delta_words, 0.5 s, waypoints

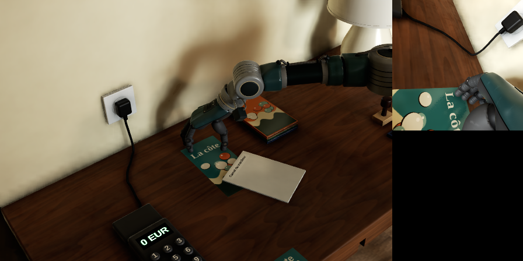R -19 838 993, 0 100 1, -100 0 7, 69, tips 15 5 124, 21 88 126, 4 91 126, -12 90 122, -27 92 108. Camera 1758, -3 62 78, 100 6 0

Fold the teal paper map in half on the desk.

R right 68 up 24 near 38 ccw 4 close 1t501500500i500500500m500499499r500500500l500499500
